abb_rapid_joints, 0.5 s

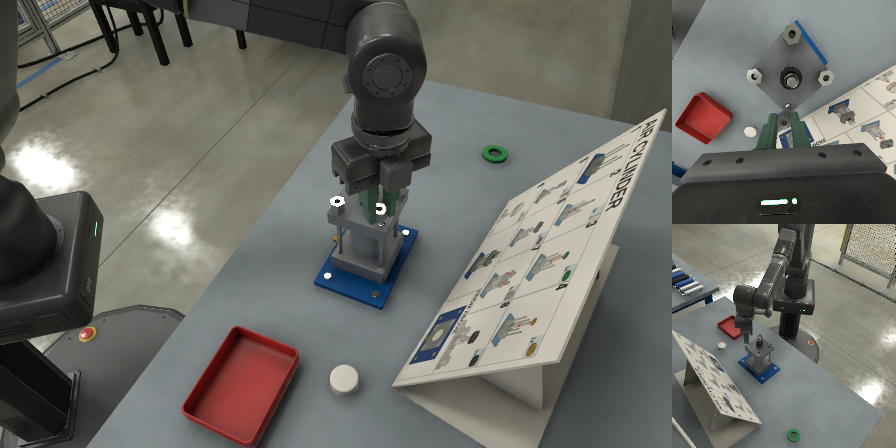R joints 13 46 61 0 73 -115, 638 -199 182, 0 0 -100, 98 21 0, 18. Torso joints 442. Base. Camera 501 -616 660, 12 64 -76, 97 -23 -4
MoveAbsJ [12.9,46.0,60.5,0.2,73.3,-115.4], vmax, fine, tool0;
g_MoveTo 18.2;
Set_torso [442.4];
Set_base [0.0,0.0,0.0];

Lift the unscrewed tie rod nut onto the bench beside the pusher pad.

MoveAbsJ [17.9,47.2,65.8,-0.3,66.9,-67.8], vmax, fine, tool0;
g_MoveTo 0.2;
Set_base [-0.3,0.0,0.0];
